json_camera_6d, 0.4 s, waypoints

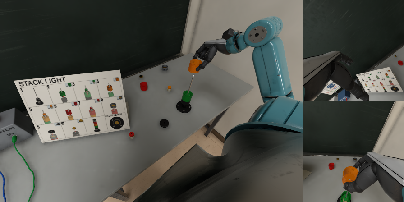R 192 -160 526, -49 59 63, -7 -76 65, 29, tips 15 16 124, 15 76 126, 7 45 65. L -153 -252 60, -7 59 81, 61 67 -43, 96, tips 15 12 123, 21 -106 124, 4 -106 125. Base. Camera 579, 0 -66 -75
{"right": {"position": [0.192, -0.160, 0.526], "rotation": [-0.866, -0.274, -0.418, -0.075, -0.756, 0.650], "gripper": 0.029, "thumb": [0.015, 0.016, 0.124], "index": [0.015, 0.076, 0.126], "middle": [0.007, 0.045, 0.065]}, "left": {"position": [-0.153, -0.252, 0.060], "rotation": [0.790, -0.461, 0.404, 0.609, 0.666, -0.431], "gripper": 0.096, "thumb": [0.015, 0.012, 0.123], "index": [0.021, -0.106, 0.124], "middle": [0.004, -0.106, 0.125]}, "base": [0.000, 0.000, 0.000]}

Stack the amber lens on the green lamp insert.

{"right": {"position": [0.197, -0.101, 0.590], "rotation": [-0.867, -0.281, -0.412, -0.099, -0.713, 0.694], "gripper": 0.014, "thumb": [0.016, 0.023, 0.124], "index": [0.016, 0.068, 0.125], "middle": [0.007, 0.045, 0.065]}, "left": {"position": [-0.153, -0.252, 0.060], "rotation": [0.790, -0.461, 0.405, 0.609, 0.666, -0.431], "gripper": 0.096, "thumb": [0.015, 0.012, 0.123], "index": [0.021, -0.106, 0.124], "middle": [0.004, -0.106, 0.125]}, "base": [0.000, 0.000, 0.000]}
